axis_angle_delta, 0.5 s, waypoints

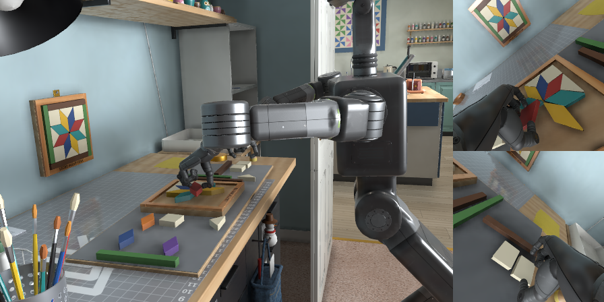R 444 -328 918, 0 1 -100, 100 -2 0, 35, tips 15 12 111, 16 81 112, 6 43 74, -10 40 66, -22 39 60. L 476 113 932, 0 -3 -100, -100 1 0, 18, tips 17 -24 107, 18 -69 107, 6 -45 63, -10 -42 56, -22 -41 51. Base. Camera 56 1191 1302, 28 -93 -22, -96 -28 -4

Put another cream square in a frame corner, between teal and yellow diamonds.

right position: 0.1 0.1 -2.9; rotation: -0.80 -0.02 -0.61 0.4; gripper: 3.2; thumb: 0.0 0.3 -0.3; index: 0.0 -0.3 -0.4; middle: 0.0 0.0 0.0; ring: 0.0 0.0 0.0; little: 0.0 0.0 0.0
left position: -0.1 -0.1 -1.8; rotation: 0.99 -0.14 -0.04 1.1; gripper: 0.3; thumb: 0.1 -1.1 -0.4; index: 0.1 1.0 -0.4; middle: 0.0 0.1 0.1; ring: 0.0 0.0 0.0; little: 0.1 0.1 0.1
base: 0.0 0.0 0.0
